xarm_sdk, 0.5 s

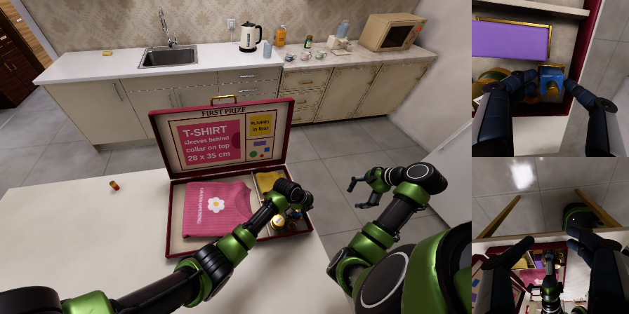R 428 -522 157, -2 26 -97, -100 -7 0, 50, tips 0 -34 146, 12 33 147, -12 34 147. L 432 -309 45, 1 -9 -100, 7 -99 9, 42, tips 0 30 145, 12 -29 147, -12 -29 147. Base. Head -6 49. Camera 111 -11 819, 65 -6 -75, -10 -100 0
right.set_servo_cartesian([427.5, -522.2, 156.7, 180.0, 15.0, -85.9])
right.set_gripper_position(340)
right.move_thumb(0.0, -34.3, 145.8)
right.move_index(11.5, 32.9, 146.7)
right.move_middle(-11.5, 33.6, 147.1)
left.set_servo_cartesian([431.9, -308.9, 45.1, 174.9, 0.0, 4.0])
left.set_gripper_position(283)
left.move_thumb(0.0, 30.1, 145.5)
left.move_index(11.5, -28.7, 146.7)
left.move_middle(-11.5, -29.3, 147.0)
base.move(0.0, 0.0, 0.0)
head.move(-5.7, 48.8)

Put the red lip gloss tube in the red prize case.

right.set_gripper_position(337)
right.move_thumb(0.0, -33.8, 145.8)
right.move_index(11.5, 32.6, 146.6)
right.move_middle(-11.5, 33.7, 147.1)
left.set_servo_cartesian([432.0, -308.7, 65.2, 174.9, 0.0, 4.0])
left.set_gripper_position(282)
left.move_thumb(0.0, 30.3, 145.5)
left.move_index(11.5, -28.4, 146.7)
left.move_middle(-11.5, -28.8, 146.9)
